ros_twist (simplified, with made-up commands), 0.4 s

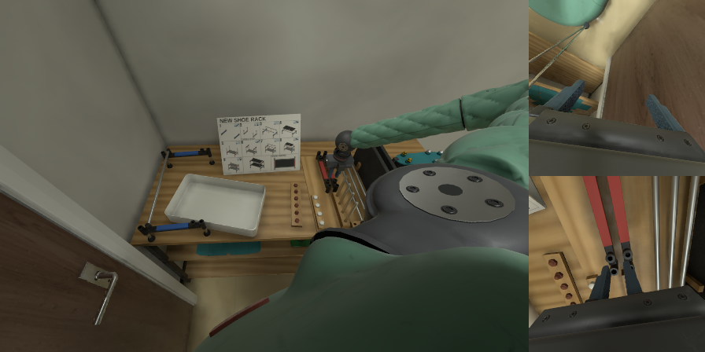R 406 -702 907, 0 0 -100, -58 -82 0, 24. L 155 298 697, 49 -6 -87, 21 98 5, 110. Base. Head -38 50. Camera 112 -52 1654, 51 -40 -77, -62 -79 0

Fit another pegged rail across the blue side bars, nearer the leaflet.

right_twist: {linear: {x: -0.120, y: -0.155, z: -0.050}, angular: {x: 0.01, y: 0.00, z: -0.02}}
right_gripper: {position: 0.024}
left_twist: {linear: {x: -0.001, y: 0.000, z: 0.000}, angular: {x: 0.00, y: 0.00, z: 0.00}}
left_gripper: {position: 0.110}
cmd_vel: {linear: {x: 0.000, y: 0.000}, angular: {z: 0.000}}
head: {pan: 0.00, tilt: 0.00}
